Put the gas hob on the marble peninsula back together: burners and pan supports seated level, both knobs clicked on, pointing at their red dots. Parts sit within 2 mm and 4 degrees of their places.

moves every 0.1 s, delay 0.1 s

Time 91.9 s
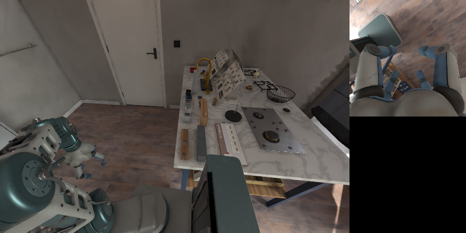C544 R398645317500600500487500599079t500451658i549500657m500549657r451500657e435552261 E417543

hold
B500500500
B501500498
B503500493
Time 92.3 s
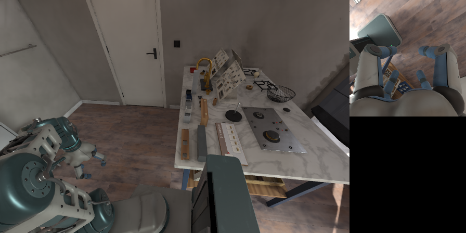C544 R398645317500600500487500599079t500451658i549500657m500549657r451500657e434552261 E417543

B506500486
B508500479
B511500472
B514500466
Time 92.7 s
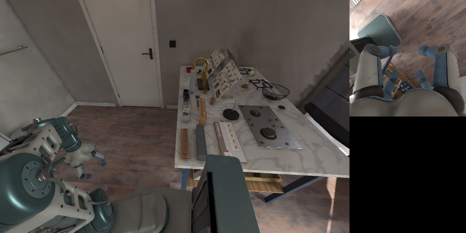C544 R398645317500600500487500599079t500451658i549500657m500549657r451500657e435552260 E417543

B517499460
R500500501 B519499453
B521499449
B524499445
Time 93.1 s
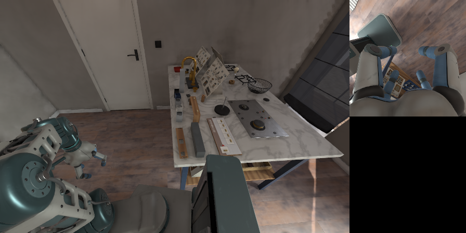C544 R398645317500600500487500599079t500451658i549500657m500549657r451500657e434552261 E417543

B526498439
B527498434
R500500501 B529498431
B531498429
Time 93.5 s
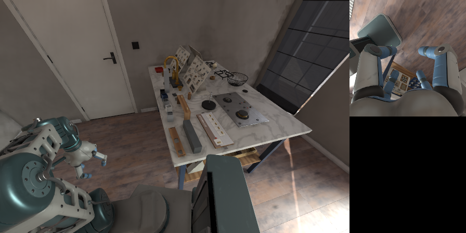C544 R398645317500600500487500599079t500451658i549500657m500549657r451500657e436552259 E417543

B532498425
B532497422
B533497420
B534497421
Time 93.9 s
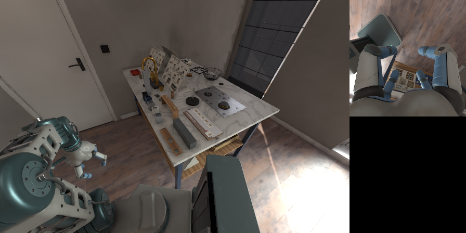C544 R398645317500600500487500599079t500451658i549500657m500549657r451500657e434552261 E417543

B534497421
B534497419
B534497420
B534497421
